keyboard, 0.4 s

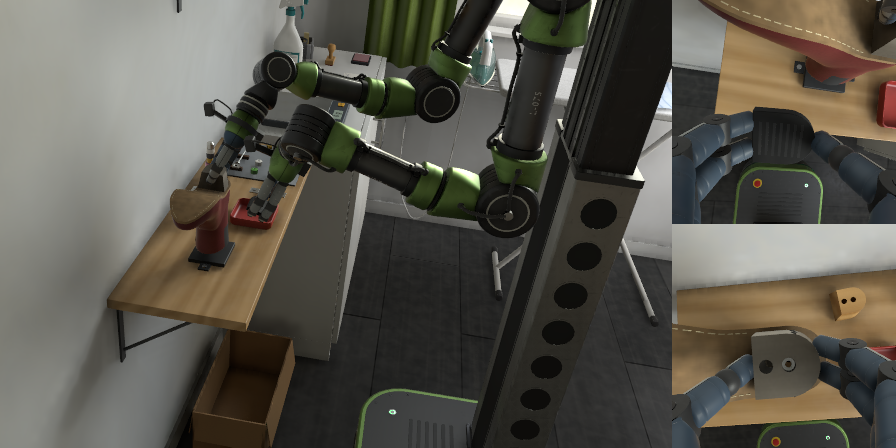R -178 677 1289, -42 91 6, 14 0 99, 42, tips 0 -28 144, 12 30 146, -12 32 146. L -73 669 1160, -37 92 13, 11 -10 99, 41, tips 0 29 144, 12 -29 146, -12 -29 146. Camera 1674, 5 52 86, 99 -10 0

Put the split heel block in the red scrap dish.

R> r21 x15 thumb 0 2 -1 index 0 -3 -1 middle 0 -3 -1 L> x15
